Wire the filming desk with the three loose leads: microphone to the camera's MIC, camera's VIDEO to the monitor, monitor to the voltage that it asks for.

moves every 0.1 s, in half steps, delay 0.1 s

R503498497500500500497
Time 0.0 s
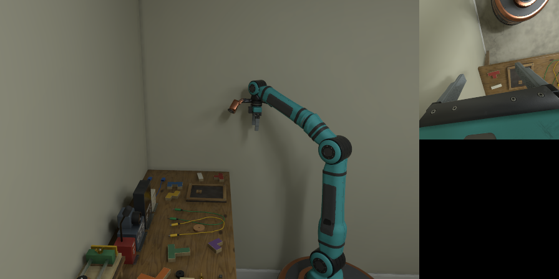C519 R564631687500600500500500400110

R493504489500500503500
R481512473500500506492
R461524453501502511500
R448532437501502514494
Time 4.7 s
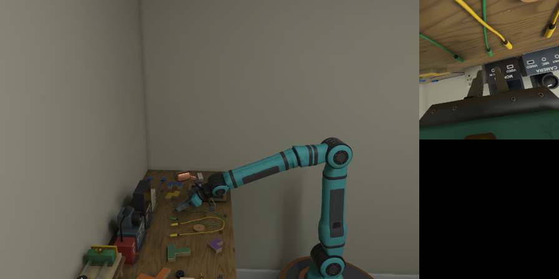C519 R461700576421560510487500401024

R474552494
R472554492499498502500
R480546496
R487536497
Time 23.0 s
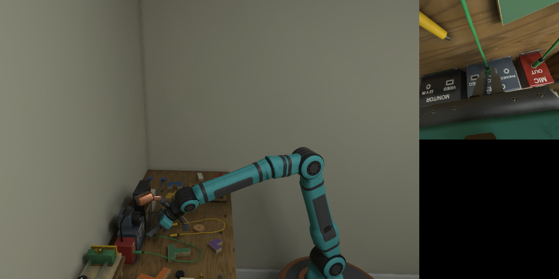C519 R434705532433574502497500400010

R485498503
R482498503
R479498503
R479498503500500503500
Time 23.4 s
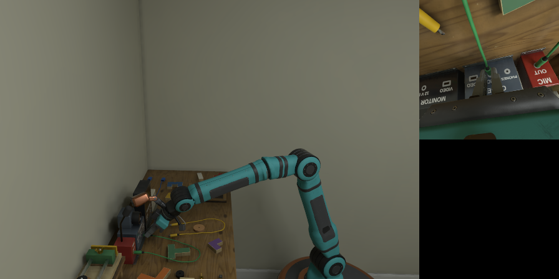C519 R431706532434575502496500400010

R480500502
R483500501500500506500
hold
hold
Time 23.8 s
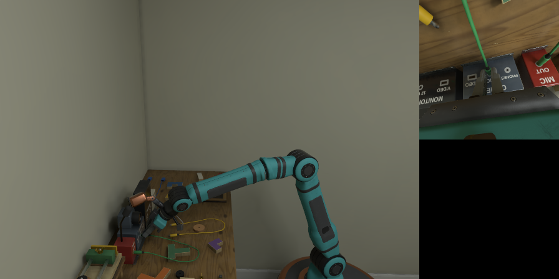C519 R429706532434575503496500400010

R490500502
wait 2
R494500500
R499498502499500502500
R502496501
R504496501498500499500
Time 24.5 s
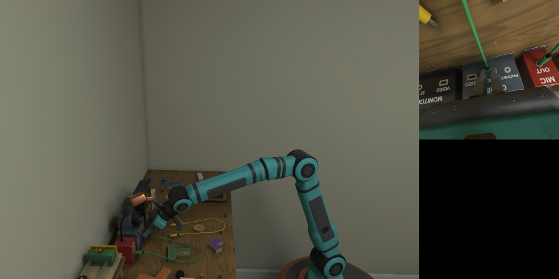C519 R429706532434575502497500400010

hold
R504496501
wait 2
R504496501500500500513
hold
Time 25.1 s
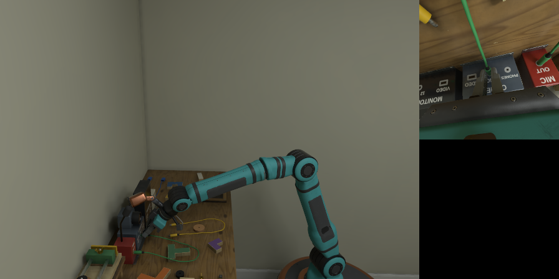C519 R429706532434575502497500400014

hold
hold
R509490502
R521474503
R542454507500506497500
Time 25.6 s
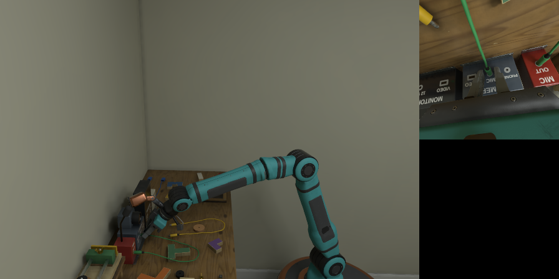C519 R429706532435576502497500400023

R562440513499516492500
R577434524499530486500
R586434534497542479500
R594440541494548476500
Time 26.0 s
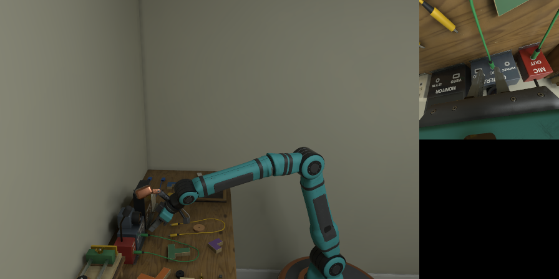C519 R438697534438578507488500401023

R600450546492552475500
R606462548491554477500
R609472548490554475500
R612482548488554477500
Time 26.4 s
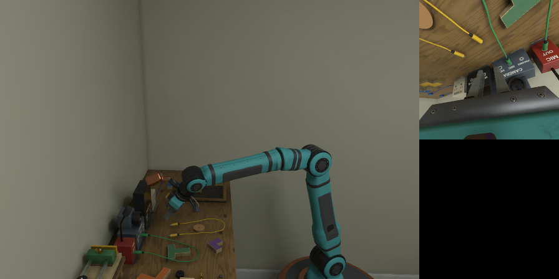C519 R455688541454586520459499409023

R613490549485552477500
R613498549484552479500
R613504549481552479500
R612512548482554482500
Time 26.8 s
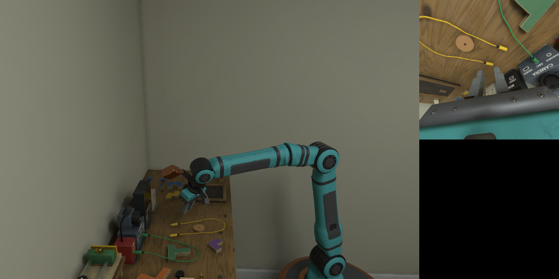C519 R475686549473593524432499427023

R612522548480554483500
R611532545479554485500
R609542545476554485500
R601550542475554489500
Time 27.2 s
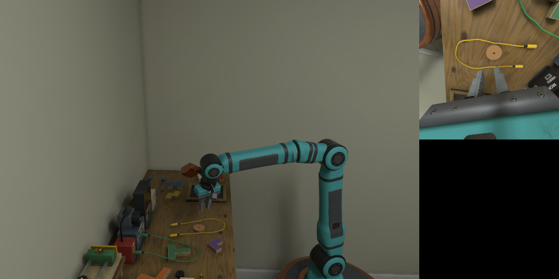C519 R494689558490598518412499453023

R594556538477552491500
R581552532480544493500
R561542523484532497500
R540528515490520499500
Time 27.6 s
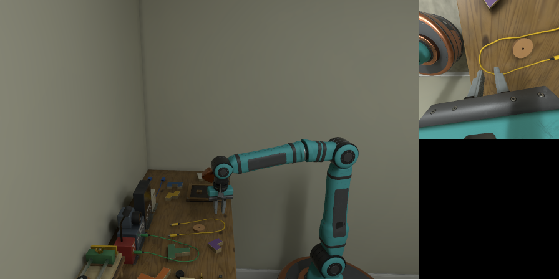C519 R511699564499600505401500483023

R520512507496510499500
hold
hold
hold
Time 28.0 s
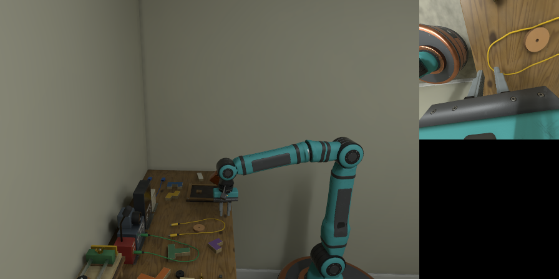C519 R516703566500600500400500493023

hold
R503514497
R503532497500498500500
R503548497
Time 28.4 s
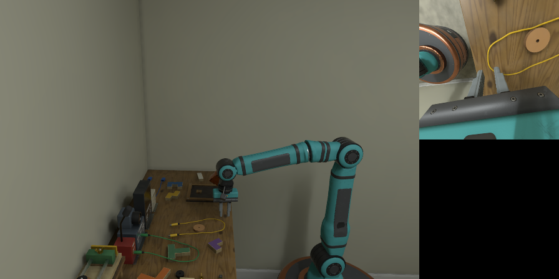C519 R516704566500600500400500493023

R503550500
R503544500
R503536503500498500500
R503522503
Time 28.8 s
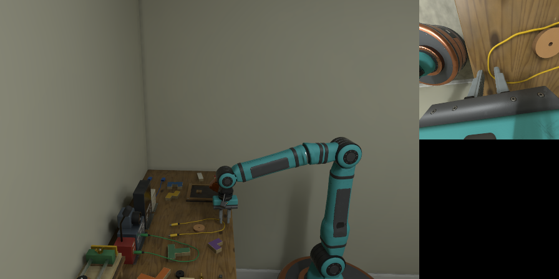C519 R516713566500600500400500492023

R503510503
hold
hold
R500498500499500502497
hold
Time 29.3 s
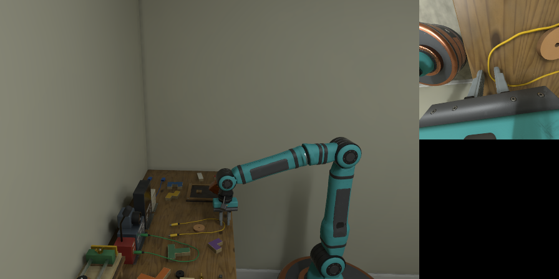C519 R516715566501600500400501491023

R502498501500500500477
R503498500
hold
hold
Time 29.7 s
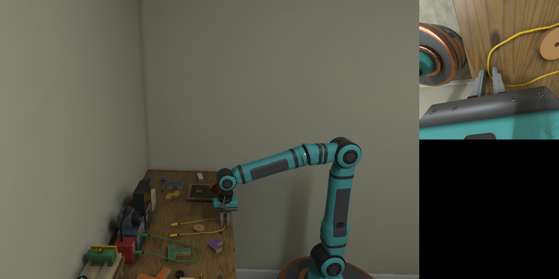C519 R516715566500600500400500491005

R502488501
R502474501
R498452499
R494436498
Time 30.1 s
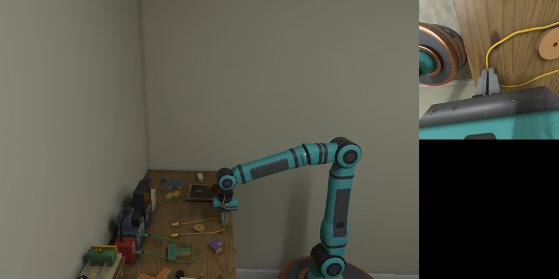C519 R516714566500600500400500491003

R487422497
R481416497
R480422496
R483438496
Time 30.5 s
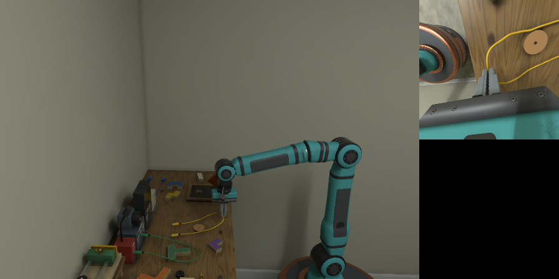C519 R514701566500600500400500491003

R488458498
R496478499
hold
hold
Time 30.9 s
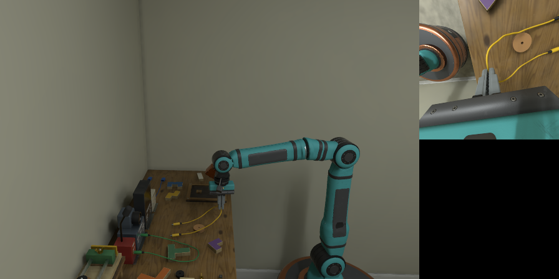C519 R511693565500600500400500491003

hold
hold
R490492499
R477484496
R460476492499502502500
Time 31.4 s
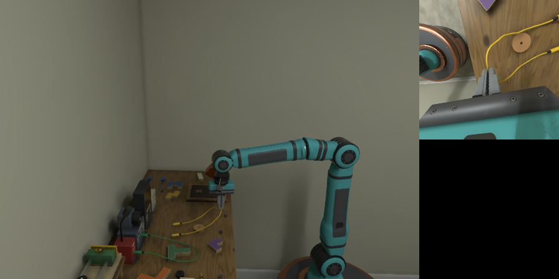C519 R510692565500600500400500491003

R448470490
R434460488
R421454488500502503500
R408446485
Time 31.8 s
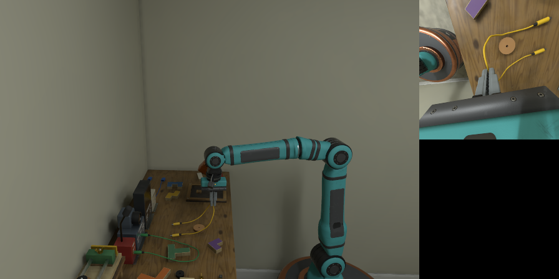C519 R500687563500600500400500492003

R402442482500502506500
R402438482499502507500
R406434483499502507500
R419430487499502507500
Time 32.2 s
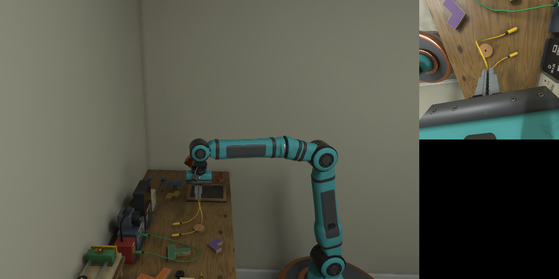C519 R483677560497600500400497493003

R431428488499502507500
R445426490501502508500
R457424492501502508500
R464426493501500508500
